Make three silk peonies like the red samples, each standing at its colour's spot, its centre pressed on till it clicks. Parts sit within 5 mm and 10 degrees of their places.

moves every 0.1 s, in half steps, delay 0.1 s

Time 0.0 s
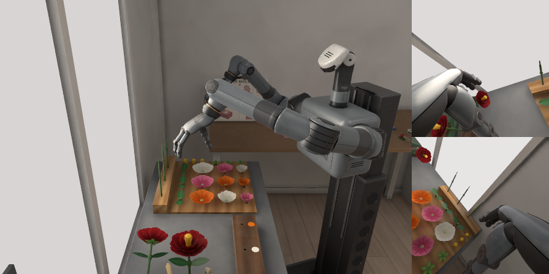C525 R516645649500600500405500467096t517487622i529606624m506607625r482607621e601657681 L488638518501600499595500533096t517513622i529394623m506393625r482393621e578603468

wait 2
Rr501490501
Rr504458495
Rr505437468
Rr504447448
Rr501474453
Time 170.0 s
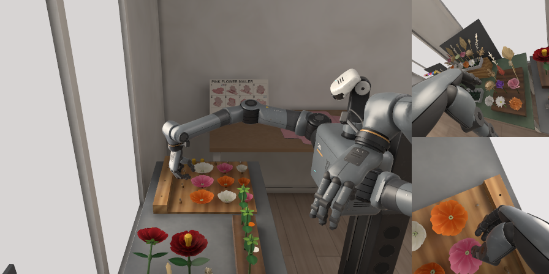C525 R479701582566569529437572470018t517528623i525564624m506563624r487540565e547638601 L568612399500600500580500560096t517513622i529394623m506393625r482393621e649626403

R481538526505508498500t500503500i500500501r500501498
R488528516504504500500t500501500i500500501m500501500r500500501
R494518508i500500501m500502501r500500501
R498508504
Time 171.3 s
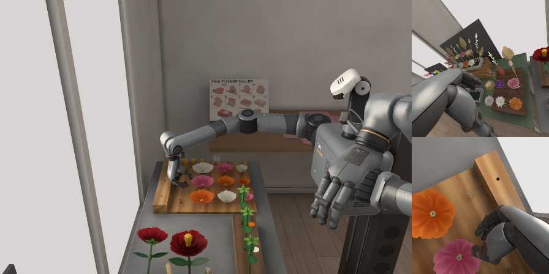C525 R478714587568568528437573475019t517529623i525565624m506565625r487540567e546645599 L568612399500600500580500560096t517513622i529394623m506393625r482393621e649626403

R524516509t500504501i500496501m500495500
R515508505t500504500i500496500m500494500
R508504502t500506500i499493500m500494500
R502502501t500506500i499493500m500494500
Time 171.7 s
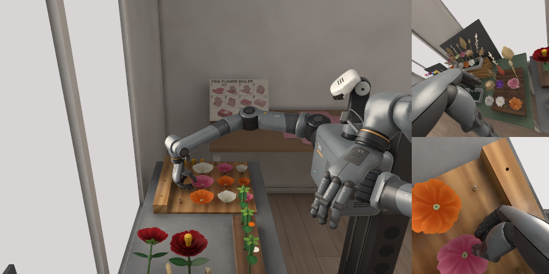C525 R483718589568568528437573474012t517532624i525562625m506560625r487540567e548644606 L568612399500600500580500560096t517513622i529394623m506393625r482393621e649626403

Rm500494500
R500500500t500505500i499493500m500494500
Rt500506499i500495499
Rt500504499m500498499
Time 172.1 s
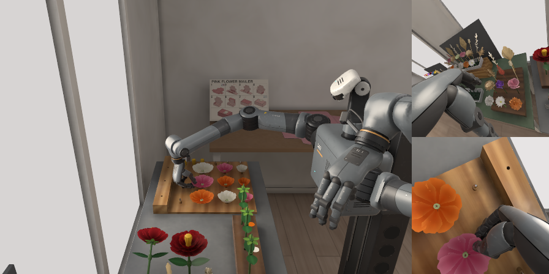C525 R483718589568568528437573474000t517538624i524555626m506553625r487540567e548644606 L568612399500600500580500560096t517513622i529394623m506393625r482393621e649626403

Rt501506498i500496498m500498498r500500497
Ri500497499m500497498
Rt501507498i500496499m500496498r500500497
Rr500500497
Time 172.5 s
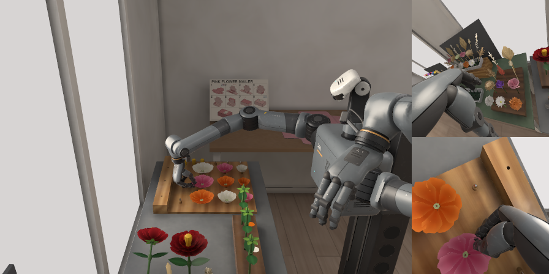C525 R483718589568568528437573474000t517539624i524554625m506553625r487540564e548644606 L568612399500600500580500560096t517513622i529394623m506393625r482393621e649626403

R500498500
R500490500
R500480500r500501498
R500470500
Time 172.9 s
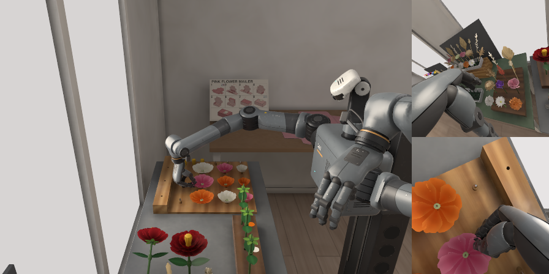C525 R483717589568568528437573474000t517539624i524553625m506552625r487540562e548644606 L568612399500600500580500560096t517513622i529394623m506393625r482393621e649626403

R500466500
R500472500
R500482500
R500492500
